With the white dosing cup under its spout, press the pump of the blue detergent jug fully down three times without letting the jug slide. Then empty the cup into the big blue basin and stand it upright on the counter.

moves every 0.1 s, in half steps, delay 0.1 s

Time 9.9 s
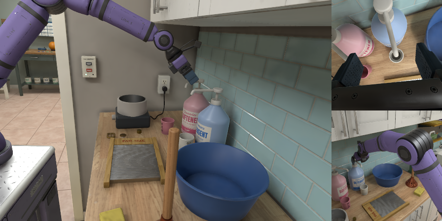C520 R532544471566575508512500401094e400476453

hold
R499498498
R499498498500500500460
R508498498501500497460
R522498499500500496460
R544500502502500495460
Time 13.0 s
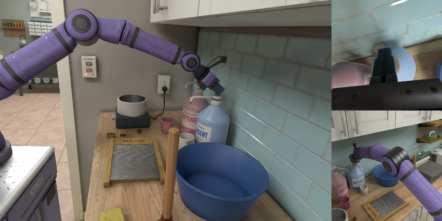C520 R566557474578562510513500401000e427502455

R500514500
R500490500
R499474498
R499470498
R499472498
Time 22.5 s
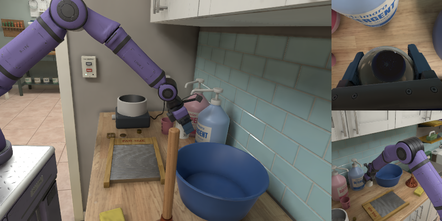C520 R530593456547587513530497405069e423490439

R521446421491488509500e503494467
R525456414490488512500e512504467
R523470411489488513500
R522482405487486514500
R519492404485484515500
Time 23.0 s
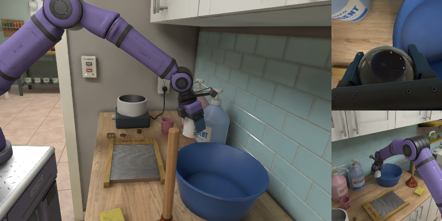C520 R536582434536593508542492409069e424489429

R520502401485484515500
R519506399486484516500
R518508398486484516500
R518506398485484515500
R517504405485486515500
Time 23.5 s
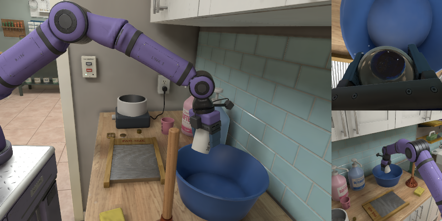C520 R542584407520598499557488419069e433498418

R514504420487488514500
R509502441491490509500
R506502460494494506500
R502500478
hold
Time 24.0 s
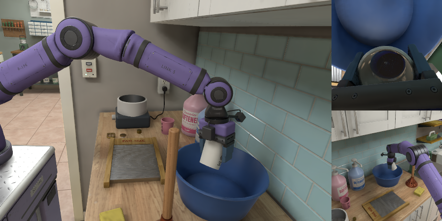C520 R545585390511599492565487425069e440509410

hold
hold
hold
hold
hold
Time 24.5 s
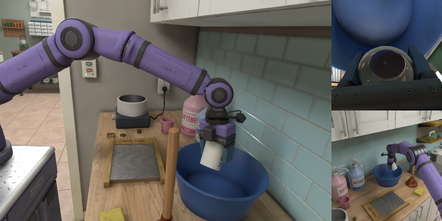C520 R545585389511599491565486425069e440509410

R498496501
hold
hold
hold
hold
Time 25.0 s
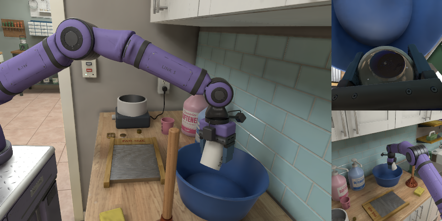C520 R545585390511599491565486425069e440509410

hold
hold
R499498498496496502500
R498498496491492505500
R500500496484488508500
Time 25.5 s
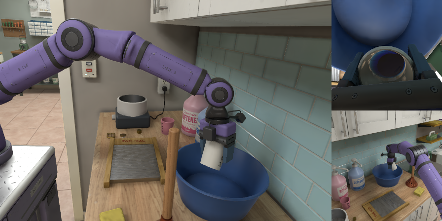C520 R546585389510599490567486427069e441510410

R503502494479482511500
R503504494473478514500
R504502491469476514500
R505500493469474514500
R505500493468474512500
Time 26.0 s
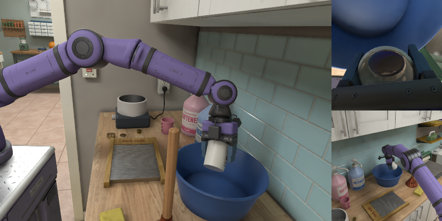C520 R547587388502595468581480445069e444516417

R507498496467474511500
R507496496466474509500
R505496497465474507500
R506496499464474505500
R507494501466474504500
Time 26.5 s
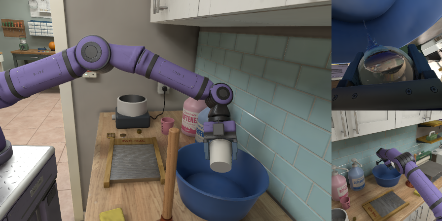C520 R549586387505580441593475475069e446521427

R505492502465476503500
R505490502464474501500
R506490506465474498500
R505488504466474495500
R506486506465474494500
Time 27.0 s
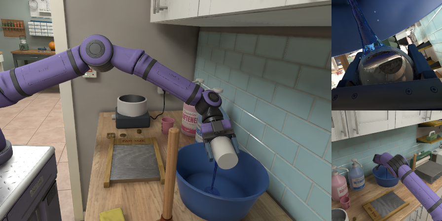C520 R552585389522557421596473507069e444521440

R504484507467476493500
R502484508467476493500
R501484506466474491500
R502484508467474488500
R500482509469478489500
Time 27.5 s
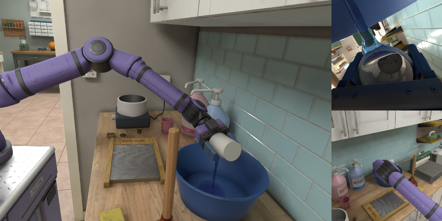C520 R553581391545528415589474538069e439524458

R499484507475482491500
R497488504483486493500
R498492501489492497500
R497494499
hold
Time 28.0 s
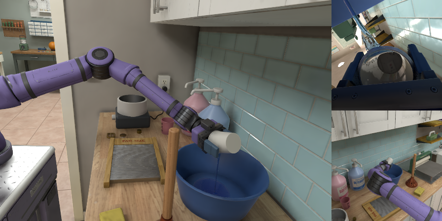C520 R554578393557510419581477554069e436534472

hold
hold
hold
hold
R499498494
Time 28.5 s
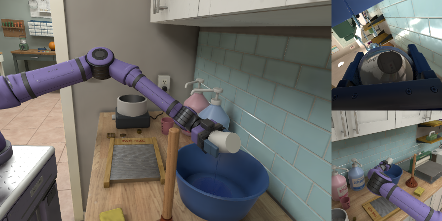C520 R554578393557510419581477554069e436534472

hold
hold
R498496496
hold
hold
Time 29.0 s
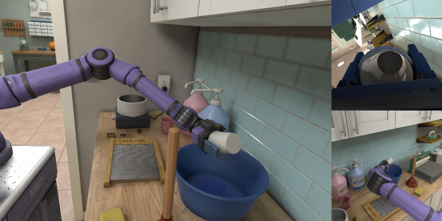C520 R554578392557510418581477554069e436535472

R497498499
hold
R498500496504502500500
R497502495511508503500
R496508488522516507500
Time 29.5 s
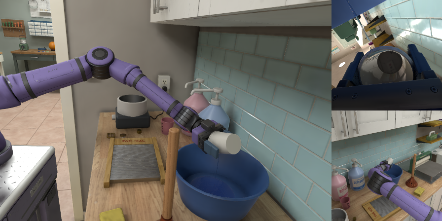C520 R554579392556512418582476552069e436534471

R494516485533526512500
R493520483543534513500
R493518486550536514500
R490516485553538510500
R488512486554538508500
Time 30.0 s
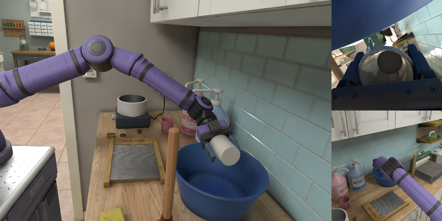C520 R552584389529547417595472517069e441522450

R486508491554538503500
R483502498554540499500
R480498509554540494500
R478492518554540492500
R477490530552540488500
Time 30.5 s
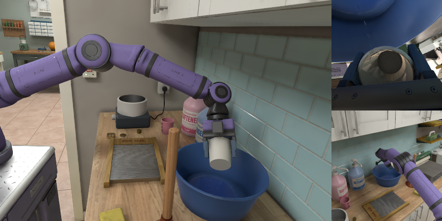C520 R548585389504584445592475469069e445520429

R478490539550540483500
R475490552548540479500
R475488563546538476500
R474490579542536473500
R474490593536534474500
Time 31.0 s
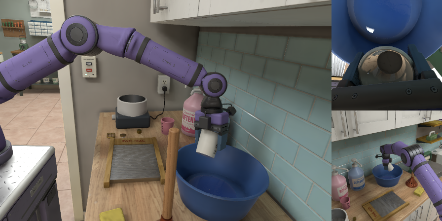C520 R542583403510599486569483430069e439507420

R474492604531530472500
R476492612528528472500
R474498613524526473500
R472508610522524477500
R469522605519520481500
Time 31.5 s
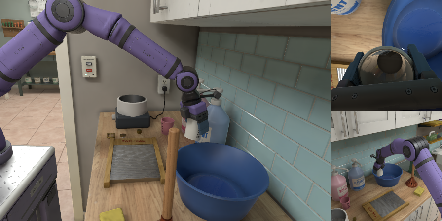C520 R536583433534594507543491410069e427491427

R470538597516518483500
R473552589512514484500
R477562580511510487500
R489570565509508491500
R500576552506508494500
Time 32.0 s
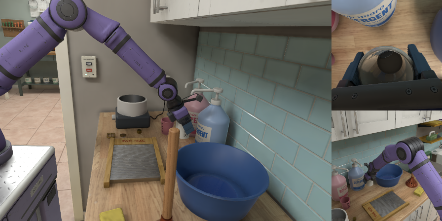C520 R530596459548586513530498404069e423490439

R512580539504506495500
R519578526504502495500
R516562514
R509542504
R503524501
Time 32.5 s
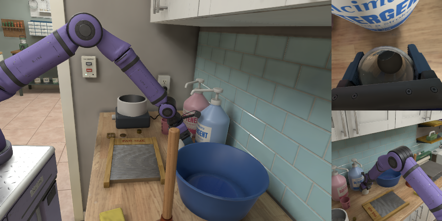C520 R534617467552585514526500404069e432503445

R499512498
R497504499
hold
hold
hold
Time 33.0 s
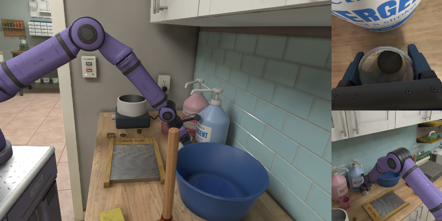C520 R534620467552584514526500404069e434506445

R498498496500500500525
hold
hold
hold
R497494499
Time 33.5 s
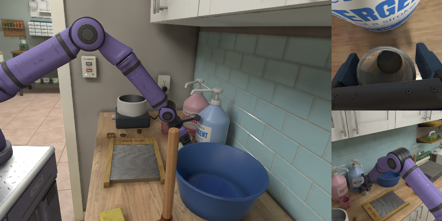C520 R534620467552584514526500404094e434506445

R492484498
R483470493
R469452489
R459434486
R450416486
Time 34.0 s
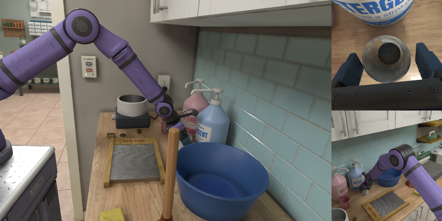C520 R529612466552584514526500404094e430500444

R446410483
R449418484
R459432486
R472452490
R483472493
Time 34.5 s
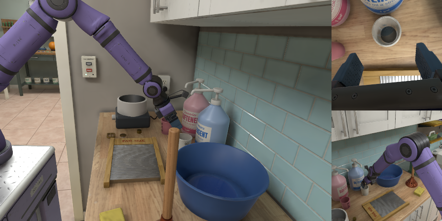C520 R517592462552584514526500404094e414483441

R492488498
hold
hold
hold
hold
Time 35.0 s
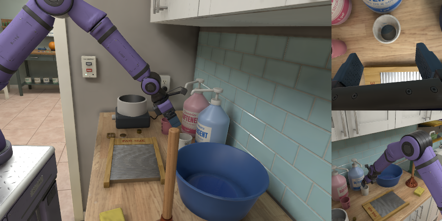C520 R516590462552584514526500404094e412480440

hold
R497496499
hold
hold
hold
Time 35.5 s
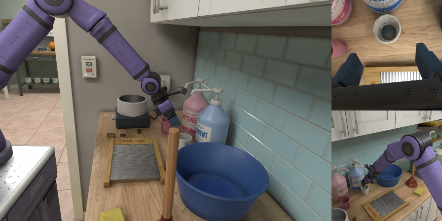C520 R516589462552584514526500404094e412480440

hold
hold
hold
hold
hold
